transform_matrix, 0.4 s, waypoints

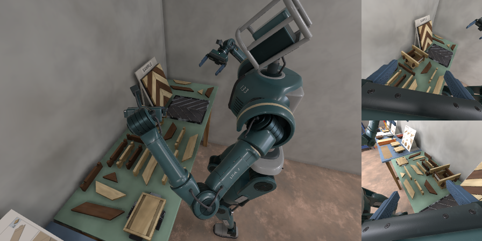R 302 -301 391, 47 74 -48, 88 -45 18, 110. L 476 225 434, 33 -82 -46, -93 -35 -5, 110. Base. Camera 211 724 837, 20 -74 -64, -97 -24 -2
right matrix: 0.081 0.878 0.472 0.302 0.501 -0.445 0.742 -0.301 0.862 0.177 -0.476 0.391; gripper: 0.110
left matrix: 0.124 -0.935 0.333 0.476 -0.444 -0.353 -0.824 0.225 0.887 -0.046 -0.459 0.434; gripper: 0.110
base: 0.000 0.000 0.000

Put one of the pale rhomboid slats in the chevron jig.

right matrix: 0.080 0.878 0.472 0.302 0.501 -0.444 0.743 -0.301 0.862 0.177 -0.475 0.392
left matrix: 0.123 -0.935 0.334 0.476 -0.444 -0.353 -0.824 0.225 0.887 -0.047 -0.459 0.435
base: 0.088 -0.053 -0.049
